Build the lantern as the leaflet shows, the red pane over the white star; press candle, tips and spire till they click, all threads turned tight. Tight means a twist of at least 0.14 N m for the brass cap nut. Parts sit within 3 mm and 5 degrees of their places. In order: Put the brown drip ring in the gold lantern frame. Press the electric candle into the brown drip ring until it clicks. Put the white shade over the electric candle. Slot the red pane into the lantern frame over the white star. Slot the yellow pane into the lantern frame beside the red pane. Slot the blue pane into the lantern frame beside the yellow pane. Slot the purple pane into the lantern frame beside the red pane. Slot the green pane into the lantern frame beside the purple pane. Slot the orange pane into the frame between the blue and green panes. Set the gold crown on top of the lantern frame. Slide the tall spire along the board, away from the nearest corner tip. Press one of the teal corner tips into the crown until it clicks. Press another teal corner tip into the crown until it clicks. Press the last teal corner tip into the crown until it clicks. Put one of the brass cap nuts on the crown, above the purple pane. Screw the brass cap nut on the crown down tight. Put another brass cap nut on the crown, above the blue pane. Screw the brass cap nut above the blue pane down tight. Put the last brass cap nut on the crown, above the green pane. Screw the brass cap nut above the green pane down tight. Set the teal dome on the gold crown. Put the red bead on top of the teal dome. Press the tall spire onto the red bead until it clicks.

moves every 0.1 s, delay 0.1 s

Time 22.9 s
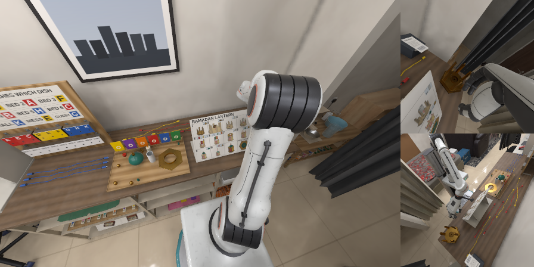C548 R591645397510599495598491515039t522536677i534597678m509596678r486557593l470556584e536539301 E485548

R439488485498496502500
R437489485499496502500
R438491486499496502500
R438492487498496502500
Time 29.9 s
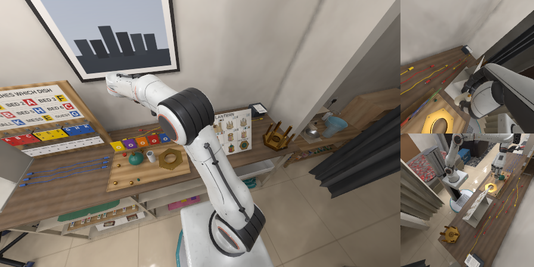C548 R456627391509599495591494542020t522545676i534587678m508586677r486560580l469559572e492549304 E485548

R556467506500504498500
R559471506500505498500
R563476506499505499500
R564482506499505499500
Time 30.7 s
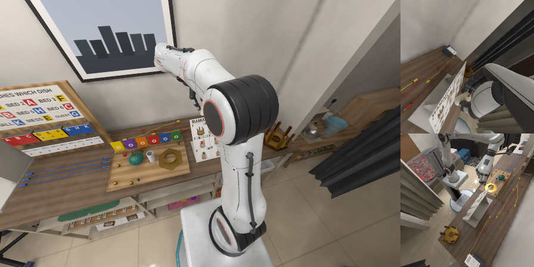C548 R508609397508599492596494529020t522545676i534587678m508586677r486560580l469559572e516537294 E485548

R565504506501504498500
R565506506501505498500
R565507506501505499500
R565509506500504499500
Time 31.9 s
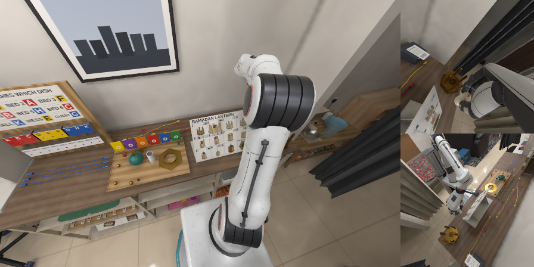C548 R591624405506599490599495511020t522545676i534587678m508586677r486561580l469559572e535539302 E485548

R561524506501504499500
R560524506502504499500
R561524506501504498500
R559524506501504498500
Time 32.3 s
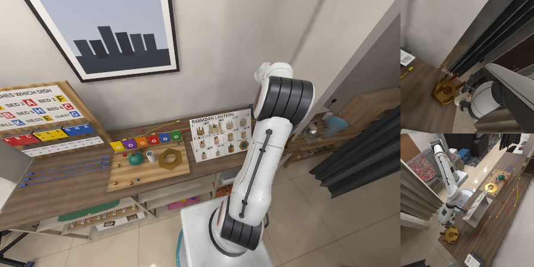C548 R617635407506599490600495504020t522545676i534587678m508586677r485561580l469559572e544545312 E485548

R557523506501504498500
R554523505501504498500
R537522503
R520520501502501498500
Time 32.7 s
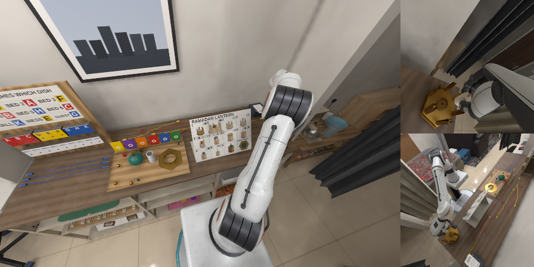C548 R641645409505599489600494498020t522545676i534587678m508586677r485561580l469559572e556556322 E485548

R507511500
R501503500
hold
hold
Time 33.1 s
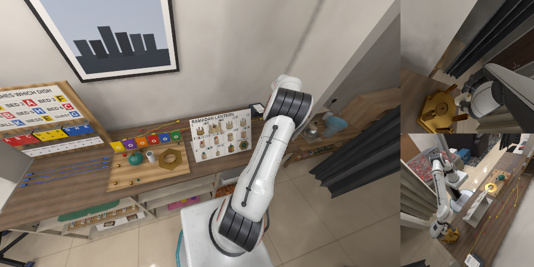C548 R644650410507599490600493498020t522545676i534587678m508586677r485561580l469559572e559559324 E485548

hold
hold
R498499498
hold
hold
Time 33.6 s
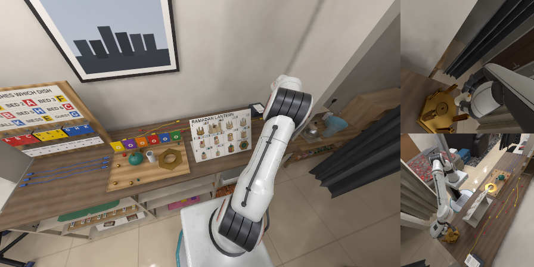C548 R644650410507599491600493498020t522545676i534587678m508586677r485561580l469559572e559559324 E485548

hold
R497509499499500500500
R496520500498500499500
R497530500
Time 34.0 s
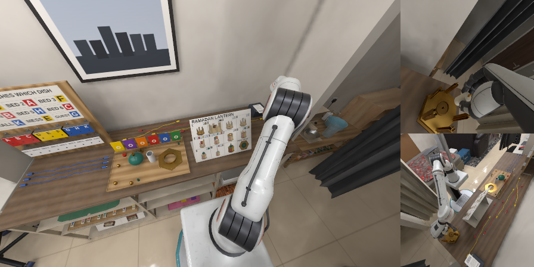C548 R644653410507599490600493498020t522545676i534587678m508586677r485561580l469559572e559560325 E485548

R499535499
R499537498
R499535499
R499530499
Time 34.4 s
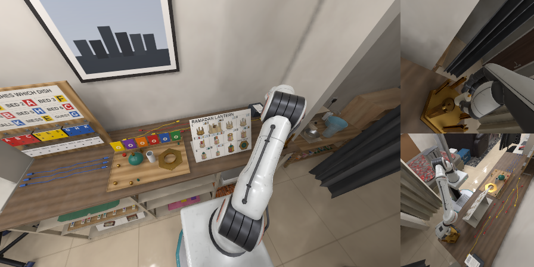C548 R643668410508599488600492498020t522545676i534587678m508586677r485561580l469559572e561565328 E485548

R499522499
R499510499
hold
Rt500520494m500491496
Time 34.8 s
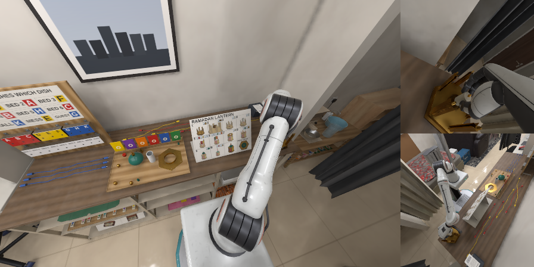C548 R643677410508599489600492498020t522545676i534587678m508586677r485561580l469559572e562569331 E485548

hold
R500500499
R500504499500500499500
R500509499
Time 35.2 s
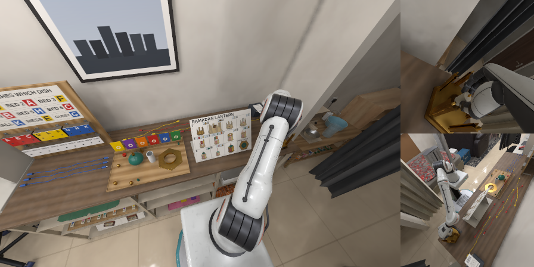C548 R644677410508599489600492498020t521545676i534586678m509587677r485561580l469559572e562569331 E485548

R500511499501500499500
R500509499
R499504498
R499501498
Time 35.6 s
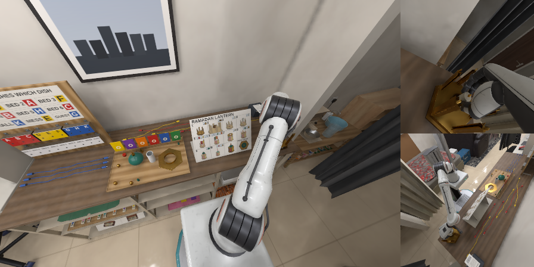C548 R644682410509599489600491498020t521545676i534586678m509587678r485561580l469559572e563571332 E485548

hold
hold
R499500499t503528490i498486495m499486494
R499503499t503530489i498485495
R500505499t503532489i497484495m499484494
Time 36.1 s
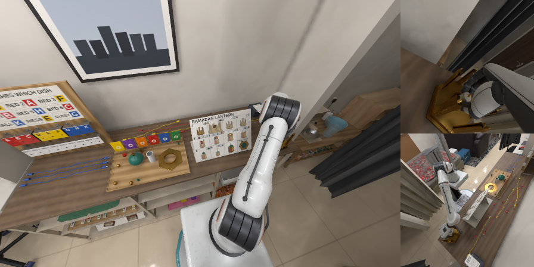C548 R644683410509599489600491498020t521545676i534586678m508586677r485561580l469559572e563571333 E485548

R500506499
R499507498
R499508498
R499509498
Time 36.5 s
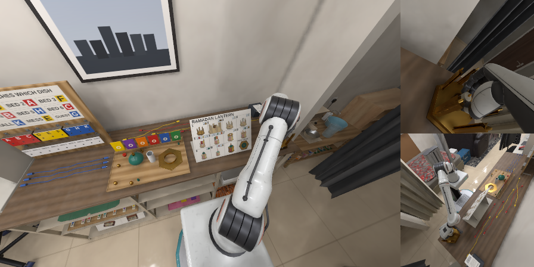C548 R644683411509599490600490498019t521546676i533586678m508586678r485561580l469559572e563571333 E485548

hold
R499509498
hold
hold
R499509497
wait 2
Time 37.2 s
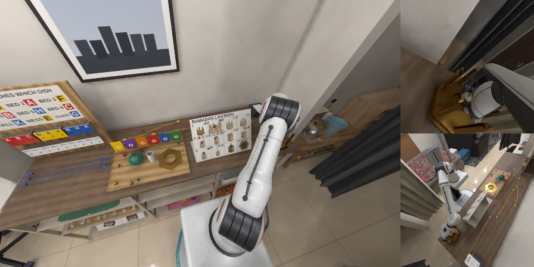C548 R644683411509599490600490498019t521546676i533586678m508586678r485561580l469559572e563571333 E485548

R499505498t503524492i498488496m500488495
R499502498t501508498i499496499m500496499
R499501498t500499500i500501500m500501500
R499499498t500499500i500501500m500501500
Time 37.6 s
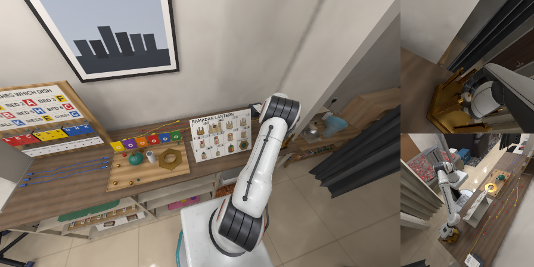C548 R644683411509599490600491498021t521545676i533587678m508587678r485561580l469559572e563571333 E485548

R499487498t500499500i500502500m500502500
R499472499t500498500i500502500m500502500
R499455499t500495500i500505500m500506500r500499502l500499502
R496448499t500497500i500503500m500503500r500500504
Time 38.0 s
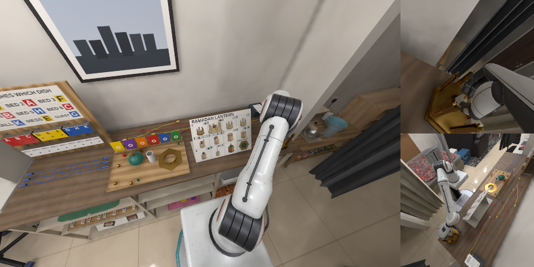C548 R644675410509599490600491498026t521542676i534590678m508590678r485561580l469559572e562569331 E485548

R482453496t500493500i500507500m501507500r500498505l501497507
R464463493t500489501i500511500m501511500r501496506l501499504
R449473490i500510500r500497506l502497505
R441477489499501500500t501495500r500498505l501498504
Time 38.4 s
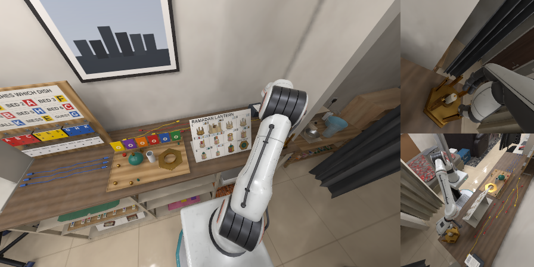C548 R633657409510599490600490498048t521532677i534601678m509601678r486557587l469557578e556558324 E485548

R437480488499501501500l501498504
R436481487500501501500r500500503
R436482487l500501502
R438484487499501502500r500501502
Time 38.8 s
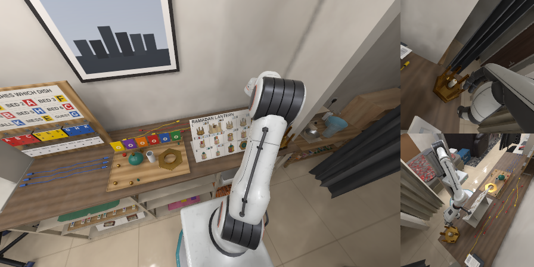C548 R607648404510599492599489497053t522529677i534604678m509604678r486556592l470554583e543547315 E485548

R437486487r500501502l500501501
R437488488499501502500
R435490488
R434491487
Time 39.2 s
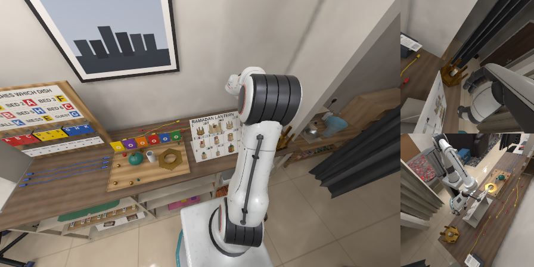C548 R579642399510599492599490496053t522529677i534604678m509604678r486557594l469555584e533541307 E485548

R436492487499501501500
R437494487
R435495487499501502500
R435495487
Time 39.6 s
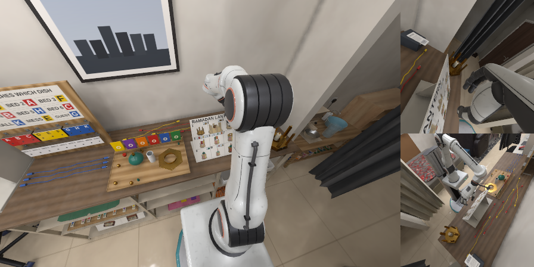C548 R551639394510599492599490495053t522529677i534604678m509604678r486557594l470555584e526539302 E485548

R435495488500501502500
R435495488
R436495488
R435495487499501502500
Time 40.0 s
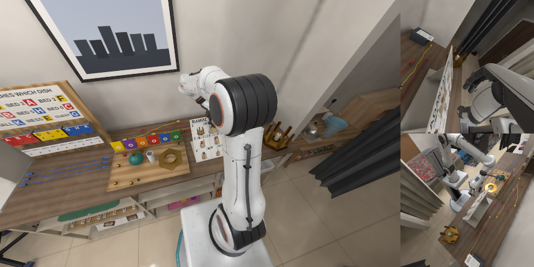C548 R523637389509599493599490494053t522529677i534604678m509604678r486557594l470555584e518539300 E485548

R436497487
R436498488500501502500
R435501487
R437505487
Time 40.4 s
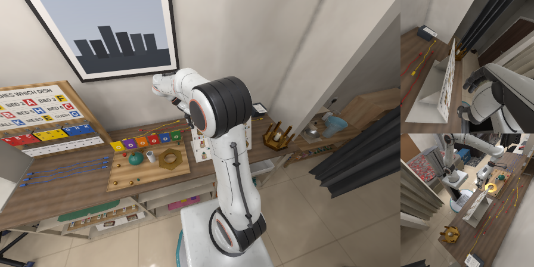C548 R495635384509599493599491492053t522529677i534604678m509604678r486557594l470555584e509542302 E485548

R436511487500500502500
R437515488
R440520488500501502500
R441524488
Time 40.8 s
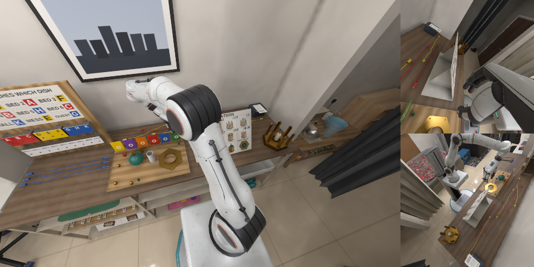C548 R467640379509599494599491492053t522529677i534604678m509604678r486557594l470555584e496548306 E485548

R441528488
R444531489501500502500
R445533489
R447533489501501502500
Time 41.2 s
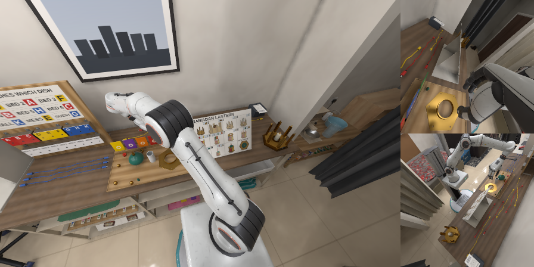C548 R442653375509599494599491491053t522529677i534604678m509604678r486557594l470555584e480561311 E485548

R447534489
R451535490
R467531494
R484526497
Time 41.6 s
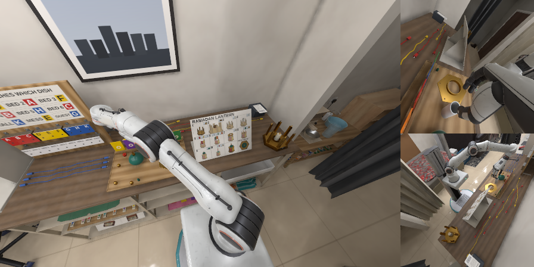C548 R421668370509599495599491489053t522529677i534604678m509604678r486557594l470555584e465581314 E485548

R495514499
R499504500
hold
hold
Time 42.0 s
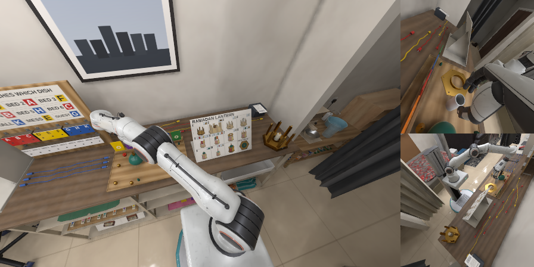C548 R418673370507600495599492490053t522529677i534604678m509604678r486557594l470555584e462588314 E485548

hold
hold
R502499500
R503499500
hold
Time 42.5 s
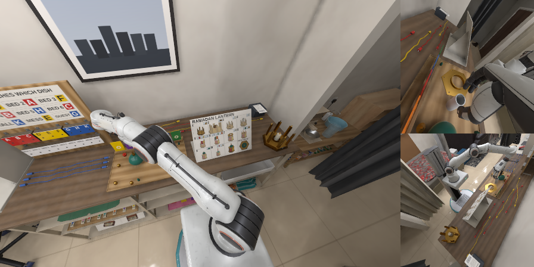C548 R418673371507600495599493490053t522529677i534604678m509604678r486557594l470555584e462587314 E485548

hold
hold
R502510499
R503521498501500501500t500503500i500496500m500496500
R503524499t500505500i500494500m500494500
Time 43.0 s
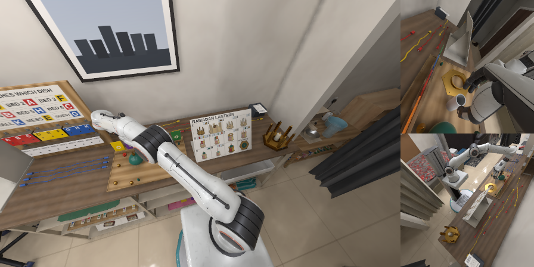C548 R418675371507600495599493490053t522529677i534604678m509604678r486557594l470555584e462587315 E485548

R501519499i500494500m500494500
R501512499t500504500i500494500m500494500
R501503499t499503500i500494500m500494500
Rt499504500i500494500m500494500
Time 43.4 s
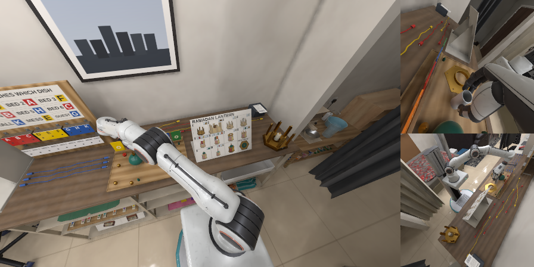C548 R418684370506600496599493490041t522534677i534597678m509597678r486557594l470555584e462590315 E485548

Rt500499500i500494500m500494500
Rt500503499i500498499m500498499
Rt501509498i499498499m500498498r500500497l501500498
Rt501515497i499497499m500497498r500500496l501501496
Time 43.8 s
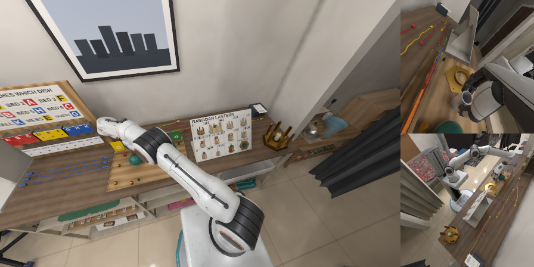C548 R418684370506600496599494490036t521533677i534591678m509591679r486557594l470555584e462590315 E485548

Ri499495499m500495498r500500496
Ri499493498m500493498r500500496l501501496
Rr500500496l501501497
R502497499r500501496l501501497
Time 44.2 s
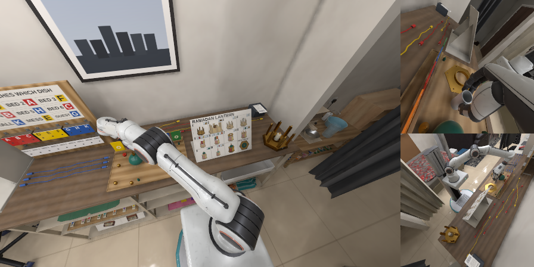C548 R418684370506600496599494490034t522537676i534592678m509592678r486557589l470556580e462590315 E485548

R503486500t501513498r500501496l500501497
R507472501
R520461503r499501496l500501497
R535457505500501499500
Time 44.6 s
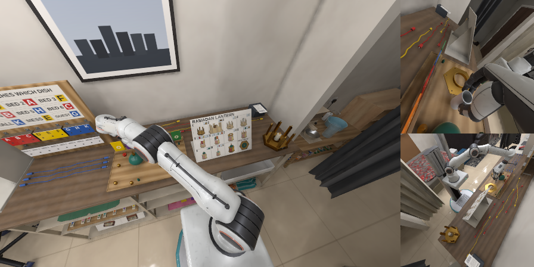C548 R420678371506600496599494490034t522536677i534592678m509592678r486558584l470558576e463586314 E485548

R543454506r500501497l500501497
R544453506t500513497r500502498
R544454506
R546453508
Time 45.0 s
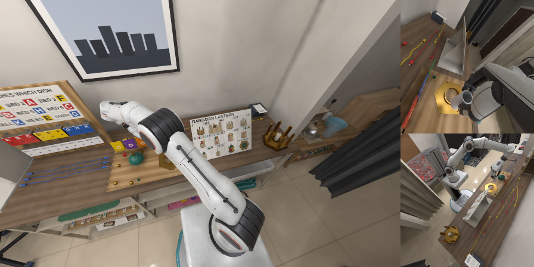C548 R435659373505600496599494489034t522536677i534592678m509592678r486559580l469559572e475566312 E485548

R547453508r499502499
R546454507
R547456507
R550457508
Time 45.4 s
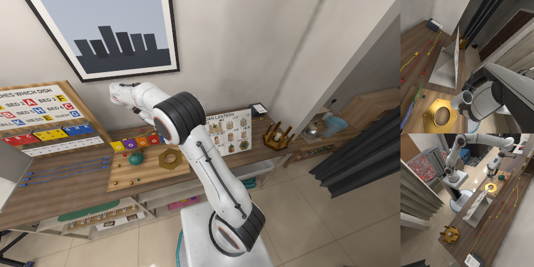C548 R455639377505600496599495489034t521536677i534592678m509592678r485561579l469559572e490552307 E485548

R552461508
R554465509500501499500
R556470509
R558473510
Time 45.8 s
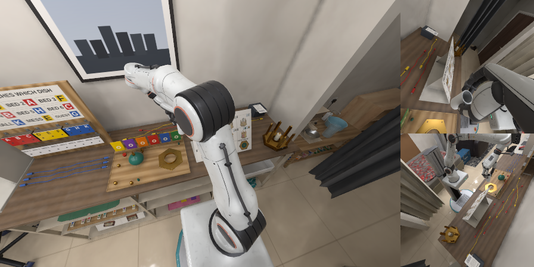C548 R477622381505600496599495489034t521536677i534592678m509592678r485561579l469559572e503543301 E485548

R561477510
R563481511
R564485511
R563490510
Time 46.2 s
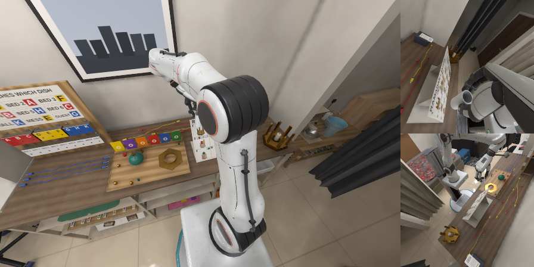C548 R502612385505600496599495489034t521536677i534592678m509592678r485561579l469559572e514538296 E485548

R564495510
R564498511
R565501511
R565503511
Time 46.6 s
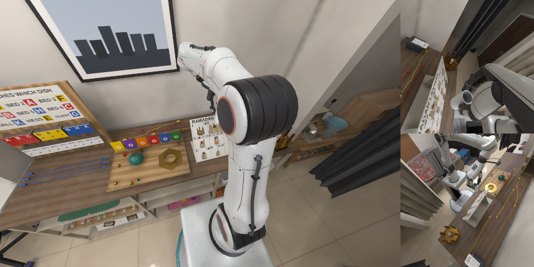C548 R530610390505600495599495489034t521536677i534592678m509592678r485561579l469559572e522536293 E485548

R564504511501501498500
R564504511
R564505511
R563505511501500499500
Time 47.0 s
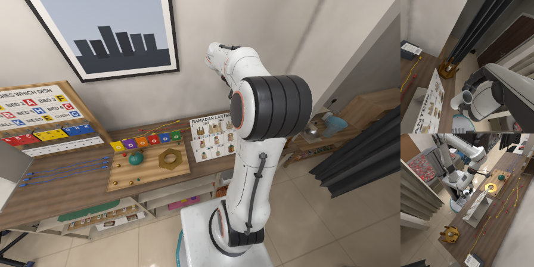C548 R558611394505600495599494488034t521536677i534592678m509592678r485561579l469559572e528536294 E485548

R563507511
R564510511
R562514511
R561518511
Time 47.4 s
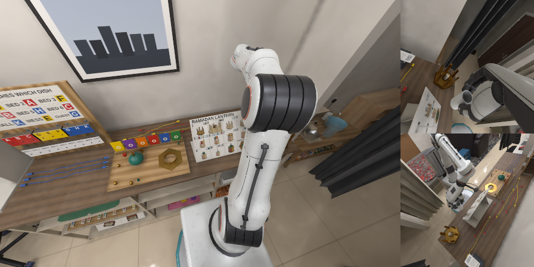C548 R584615399505600495599495488034t521536677i534592678m509592678r485561579l469559572e534538300 E485548

R560523510
R557527510
R556532509
R554535509502501498500
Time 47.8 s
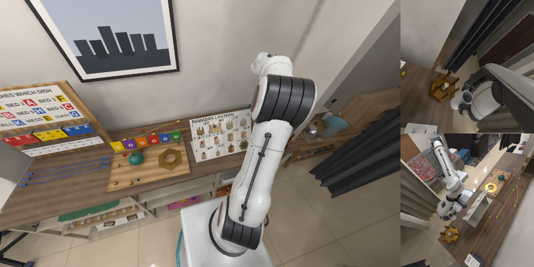C548 R610625403505600494599495488034t521536677i534592678m509592678r485561579l469559572e542543309 E485548

R552537509
R550537509
R547537508
R540535506
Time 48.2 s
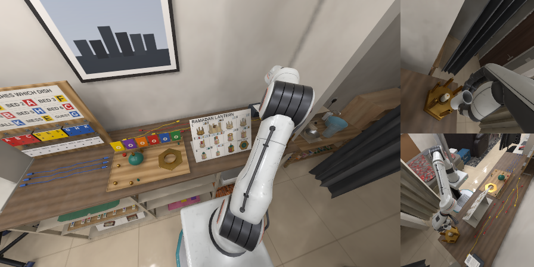C548 R633640407505600495599494487034t521536677i534592678m509592678r485561579l469559572e553553319 E485548

R525530503
R512524501
R504513501
R500504500
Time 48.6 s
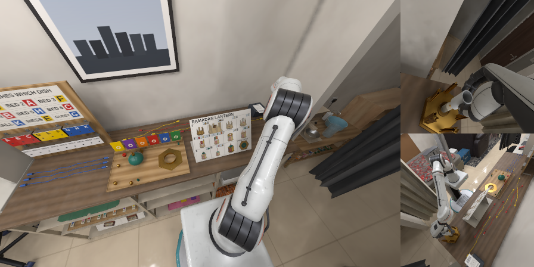C548 R645654409505600495599494487034t521536677i534592678m509592678r485561579l469559572e560561325 E485548

hold
hold
hold
hold
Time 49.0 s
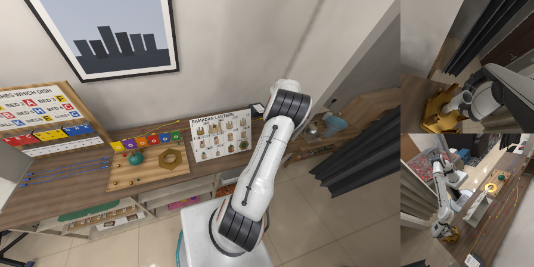C548 R645655410506600496599493487034t521536677i534592678m509592678r485561579l469559572e560561325 E485548

hold
R498498498
hold
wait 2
R498508500500500501500
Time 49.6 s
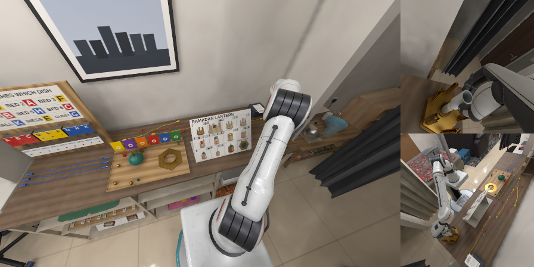C548 R645655409506600496599493487034t521536677i534592678m509592678r485561579l469559572e560561325 E485548

R497518501499500502500
R498526500
R499526499
R499527498
